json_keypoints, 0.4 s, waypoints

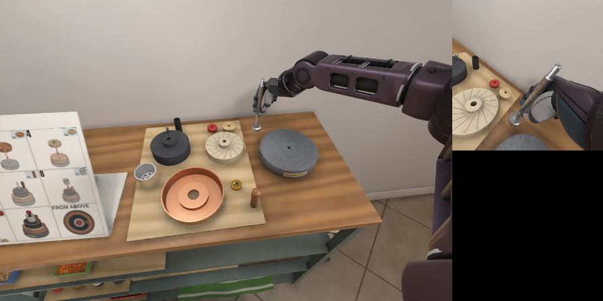R 620 -171 137, -5 29 -96, 99 16 0, 4, tips 13 30 104, 20 46 105, 5 48 105, -9 35 47, -18 35 43. Base. Camera 130 -13 527, 66 -8 -75, -13 -99 0
{"arm": {"points": [625.3, -205.7, 251.8, 607.9, -173.2, 136.9, 631.5, -169.3, 136.9], "thumb": [12.8, 30.0, 104.5], "index": [20.2, 45.5, 105.3], "middle": [5.0, 47.6, 105.3], "ring": [-8.6, 35.1, 47.2], "little": [-18.3, 35.2, 42.7]}, "base": [0.0, 0.0, 0.000]}

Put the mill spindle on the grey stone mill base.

{"arm": {"points": [581.6, -267.8, 257.9, 556.1, -241.1, 143.3, 573.9, -232.0, 143.2], "thumb": [13.6, 41.4, 100.8], "index": [18.4, 40.1, 102.8], "middle": [4.6, 41.6, 103.2], "ring": [-9.0, 35.4, 46.9], "little": [-17.9, 34.4, 43.2]}, "base": [-0.3, -0.1, 0.000]}
